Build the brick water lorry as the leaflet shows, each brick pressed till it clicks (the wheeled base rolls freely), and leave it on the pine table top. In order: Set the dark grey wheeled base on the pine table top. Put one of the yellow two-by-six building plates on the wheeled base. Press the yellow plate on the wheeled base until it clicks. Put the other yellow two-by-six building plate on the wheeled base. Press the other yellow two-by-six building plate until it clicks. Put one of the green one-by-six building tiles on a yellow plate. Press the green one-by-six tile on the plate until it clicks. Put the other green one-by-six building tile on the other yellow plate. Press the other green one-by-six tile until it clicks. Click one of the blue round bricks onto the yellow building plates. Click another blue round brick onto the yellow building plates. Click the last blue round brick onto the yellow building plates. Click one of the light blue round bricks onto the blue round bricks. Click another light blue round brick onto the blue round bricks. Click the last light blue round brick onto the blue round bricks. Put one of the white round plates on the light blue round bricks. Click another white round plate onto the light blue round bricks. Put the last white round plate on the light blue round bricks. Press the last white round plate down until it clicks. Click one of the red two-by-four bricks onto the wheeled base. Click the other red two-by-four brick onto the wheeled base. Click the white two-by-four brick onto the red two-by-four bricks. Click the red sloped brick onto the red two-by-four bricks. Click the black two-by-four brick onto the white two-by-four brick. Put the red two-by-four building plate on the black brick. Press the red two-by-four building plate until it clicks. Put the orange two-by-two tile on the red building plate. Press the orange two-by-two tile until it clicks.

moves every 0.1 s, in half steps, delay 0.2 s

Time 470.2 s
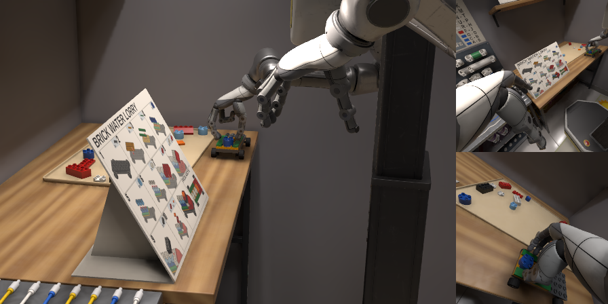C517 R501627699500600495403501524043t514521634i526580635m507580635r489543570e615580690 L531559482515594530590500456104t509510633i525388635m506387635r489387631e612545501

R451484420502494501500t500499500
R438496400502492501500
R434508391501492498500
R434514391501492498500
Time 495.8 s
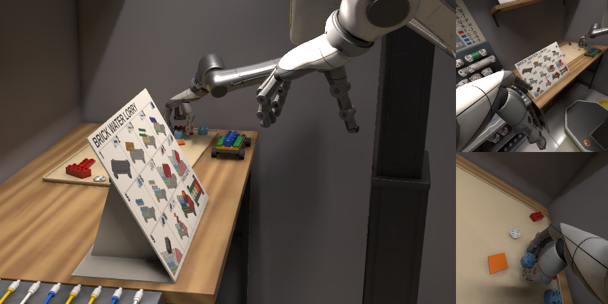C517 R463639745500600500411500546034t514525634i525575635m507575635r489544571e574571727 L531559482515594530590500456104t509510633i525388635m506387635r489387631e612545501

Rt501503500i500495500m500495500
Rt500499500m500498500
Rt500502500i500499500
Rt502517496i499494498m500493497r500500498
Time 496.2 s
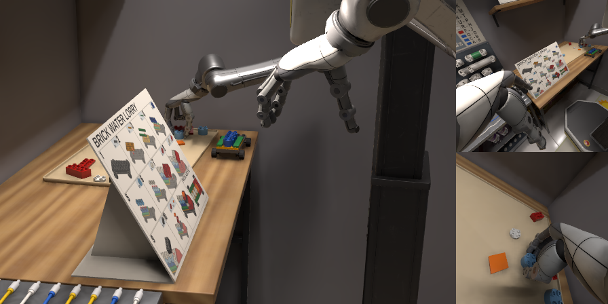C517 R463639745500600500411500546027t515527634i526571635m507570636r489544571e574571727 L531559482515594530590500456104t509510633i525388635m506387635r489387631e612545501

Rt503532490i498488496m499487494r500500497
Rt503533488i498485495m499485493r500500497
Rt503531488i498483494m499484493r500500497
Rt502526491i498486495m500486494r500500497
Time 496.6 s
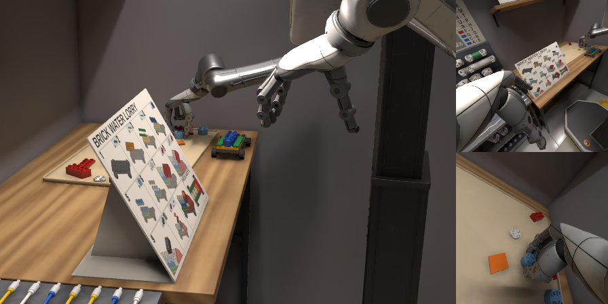C517 R463639745500600500411500546024t515529634i526570635m507569635r489544569e574571727 L531559482515594530590500456104t509510633i525388635m506387635r489387631e612545501

R503486503t502525492m500486495r500500497
R504464501t502525492r500500497
R516448485500502500500t502526492r500501497e501484517
R535442464500504500500t502527491m499486494r500501497
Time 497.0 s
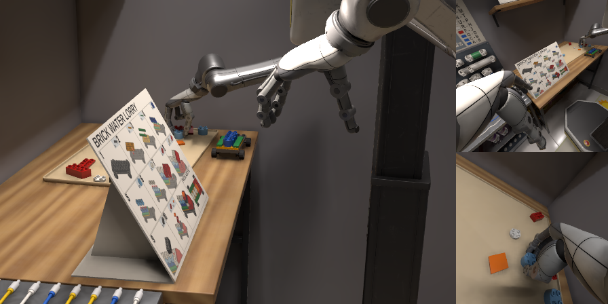C517 R463638745500600500411500546023t515530634i526569635m507569635r489544566e574571728 L531559482515594530590500456104t509510633i525388635m506387635r489387631e612545501

R554448441500504500500t503531489i497484495m499484493r500501497
R569462422500506500500t503535486i497483494m499483492r500501498
R575474414500506500500t504537485i497481493m499482491
R577478413500506500500t504536485r500502499
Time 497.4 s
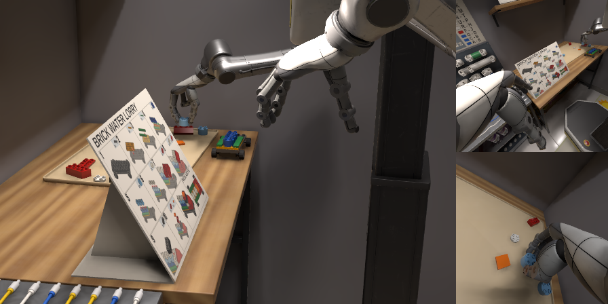C517 R469626738499600501412499548023t515529634i526569635m506568635r489545562e583568729 L531559482515594530590500456104t509510633i525388635m506387635r489387631e612545501

R576484410498506499500t504536485e542518462
R576490410498506499500t503536485e539518459
R577498413498504499500t503536485
R573504417498504499500t503536485
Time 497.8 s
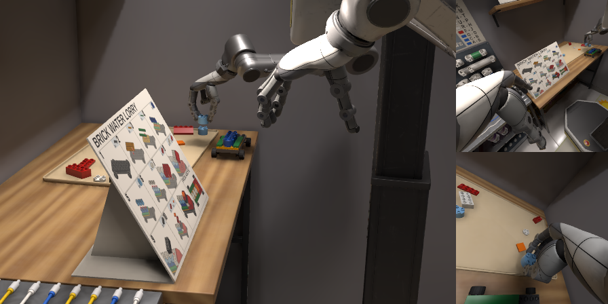C517 R485620719499600501415498552022t515530634i526569635m505568635r489547560e597571721 L531559482515594530590500456104t509510633i525388635m506387635r489387631e612545501

R559510432500504500500t503536485
R541518453t503536485m501482492
R524516476t503536485
Rt502531488i498483494m500484493
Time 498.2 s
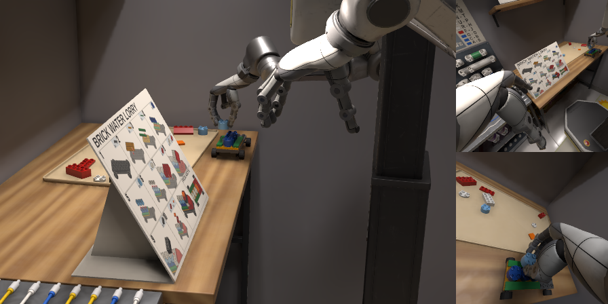C517 R499619702498600501416498555022t515530634i526569635m505568635r489547560e609574709 L531559482515594530590500456104t509510633i525388635m506387635r489387631e612545501

R503504500t501525492i498487496m499487495
Rt501525492
Rt501526492
Rt501526491
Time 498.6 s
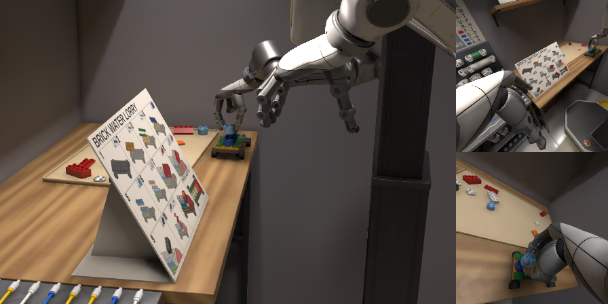C517 R502621698499600501417498555023t515530634i527569635m507568635r489547560e612575706 L531559482515594530590500456104t509510633i525388635m506387635r489387631e612545501

Rt501526491
Rt501526491
Rt501526491
Rt501526491
Rt501526491
Rt501526491
R503508503t501526491
R502516504498498499500t501526491
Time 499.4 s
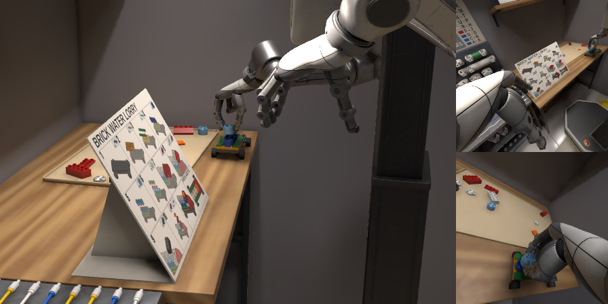C517 R501621698499600501416498555023t515529634i526569635m507568636r489547560e612575706 L531559482515594530590500456104t509510633i525388635m506387635r489387631e612545501

R500516503t501526491
R502514501500498500500t501526491
R504510501t501526491
R504506501500500500500t501526491m499487494
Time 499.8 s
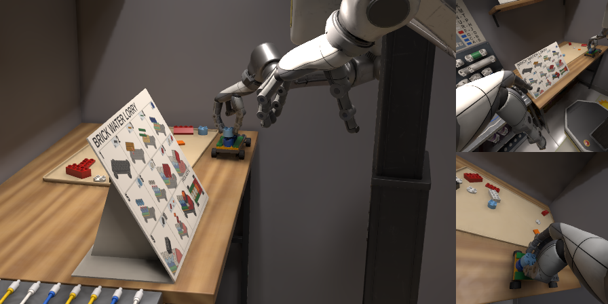C517 R501623699500600500416499554023t515529634i526569635m507568636r489547560e611575706 L531559482515594530590500456104t509510633i525388635m506387635r489387631e612545501

Rt501526491
R502504501t501526491
Rt501526492i497486496
Rt501526492
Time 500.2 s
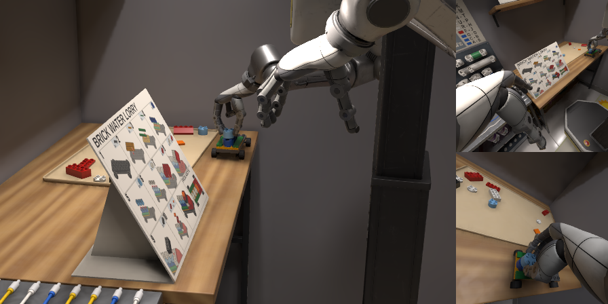C517 R501624699500600501416499554023t515529634i526569635m506568635r489547560e611575706 L531559482515594530590500456104t509510633i525388635m506387635r489387631e612545501

Rt501526491
R504506501t501526491
R504510501t501526491
R502508501t501526491
